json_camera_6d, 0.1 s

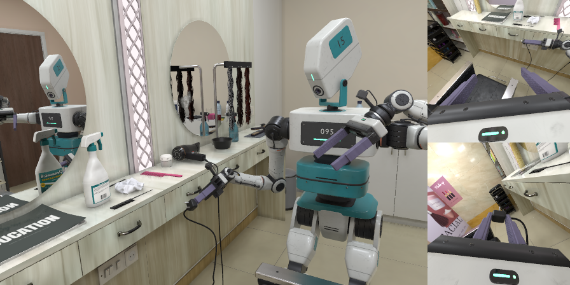R -74 232 1205, -51 31 -80, -56 59 58, 39. L 337 48 933, -76 64 10, -4 -20 98, 128. Base. Camera 1332, -5 -98 -21
{"right": {"position": [-0.074, 0.232, 1.205], "rotation": [-0.653, -0.747, 0.120, -0.562, 0.586, 0.584], "gripper": 0.039}, "left": {"position": [0.337, 0.048, 0.933], "rotation": [-0.648, -0.740, -0.183, -0.043, -0.205, 0.978], "gripper": 0.128}, "base": [0.000, 0.000, 0.000]}

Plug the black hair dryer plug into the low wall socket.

{"right": {"position": [-0.074, 0.231, 1.205], "rotation": [-0.653, -0.748, 0.121, -0.563, 0.586, 0.583], "gripper": 0.029}, "left": {"position": [0.338, 0.048, 0.934], "rotation": [-0.647, -0.740, -0.183, -0.043, -0.204, 0.978], "gripper": 0.128}, "base": [0.040, 0.000, 0.016]}
